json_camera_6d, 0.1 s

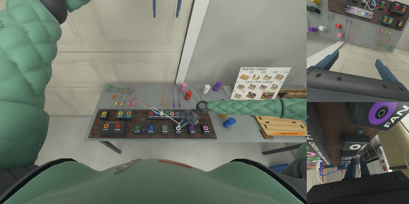R 195 175 769, -67 68 29, 49 71 -50, 13. L 67 -467 556, 0 58 81, -100 0 0, 110. Base. Head 0 54. Camera 817, 0 -58 -82
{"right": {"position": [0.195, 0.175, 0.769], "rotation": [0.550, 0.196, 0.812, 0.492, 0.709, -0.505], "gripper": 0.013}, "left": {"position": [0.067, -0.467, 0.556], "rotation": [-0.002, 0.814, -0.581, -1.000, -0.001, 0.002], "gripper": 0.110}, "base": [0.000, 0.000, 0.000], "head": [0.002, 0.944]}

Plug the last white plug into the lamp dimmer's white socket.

{"right": {"position": [0.196, 0.182, 0.781], "rotation": [0.576, 0.172, 0.799, 0.492, 0.708, -0.507], "gripper": 0.000}, "left": {"position": [0.067, -0.467, 0.555], "rotation": [-0.002, 0.814, -0.580, -1.000, -0.001, 0.002], "gripper": 0.110}, "base": [0.000, 0.000, 0.000], "head": [0.001, 0.942]}
